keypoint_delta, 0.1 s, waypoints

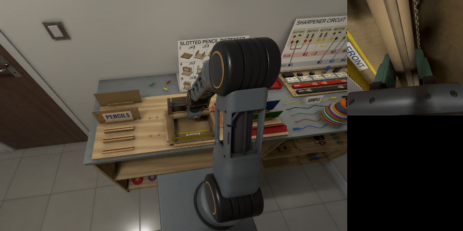R 88 654 470, -3 96 26, -13 -27 96, 34. Base. Head -8 55. Camera 753, 0 82 57, 100 0 0

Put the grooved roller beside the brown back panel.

R500503500495491532504510466 B500500500 E496499
